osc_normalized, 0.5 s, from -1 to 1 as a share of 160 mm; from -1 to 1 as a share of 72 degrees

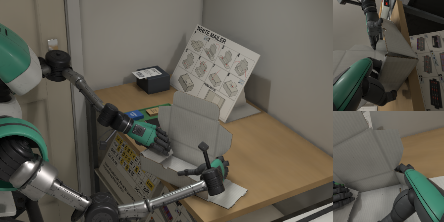R 654 -181 871, -23 83 -51, 97 24 -5, 96, tips 21 -37 106, 22 129 107, 4 130 108, -12 131 104, -31 125 83. L 583 -8 854, 61 17 -77, -46 87 -18, 44, tips 15 -26 125, 21 -88 126, 4 -81 125, -13 -73 122, -27 -67 109. Base. Camera -12 -1390 1834, 36 80 -48, 92 -40 2

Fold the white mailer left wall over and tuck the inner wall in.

[0.000, 0.000, 0.000, 0.000, 0.000, 0.000, -0.99, 0.000, 0.000, 0.000, -0.001, 0.006, 0.002, 0.000, 0.000, 0.000, 0.000, 0.000, 0.000, 0.000, 0.000, 0.000, 0.000, 0.003, 0.016, 0.016, -0.027, 0.006, 0.24, -0.003, -0.040, 0.000, 0.000, -0.016, 0.000, 0.000, -0.008, 0.002, 0.000, 0.000, 0.000, 0.000, 0.038, 0.000, 0.000, 0.000, 0.000]
